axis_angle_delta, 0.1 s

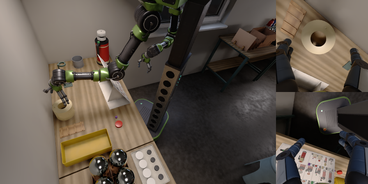R 163 -45 169, 0 0 -100, -100 9 0, 92, tips 0 -55 146, 12 54 147, -12 54 147. L 487 629 172, -2 14 -99, 100 -8 -3, 126, tips 0 85 140, 12 -84 141, -12 -84 140. Base. Camera -263 962 1041, 27 -61 -74, -85 -51 11

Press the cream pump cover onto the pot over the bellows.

right position: 0.0 0.0 0.0; rotation: 1.00 -0.02 -0.03 0.1; gripper: 9.2; thumb: 0.0 0.0 0.0; index: 0.0 0.0 0.0; middle: 0.0 0.0 0.0
left position: -1.4 0.9 -2.4; rotation: -0.57 -0.11 0.82 12.9; thumb: 0.0 0.0 0.0; index: 0.0 0.0 -0.1; middle: 0.0 0.0 0.0
base: 0.0 0.0 0.0
